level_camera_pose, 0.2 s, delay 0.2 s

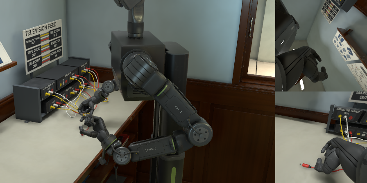R -253 813 1735, -17 84 -52, -92 6 39, 10, tips 14 23 90, 14 56 92, 5 37 62, -8 34 56, -18 33 50. L -198 601 1225, -89 -41 -22, 2 43 -90, 11, tips 14 -23 91, 14 -56 92, 6 -37 63, -8 -34 56, -18 -33 50. Base. Camera 892, 1 36 93, 100 -3 0
R437703684483584448408506539010t500500500i500500500m500500500r500500500l500500500 L450650556411459478502543410011t500500500i500500500m500500500r500500500l500500500 B500500500

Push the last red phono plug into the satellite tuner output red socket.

R439713682485584448404500527010l501500499 Lt500501500r500500499l501500499
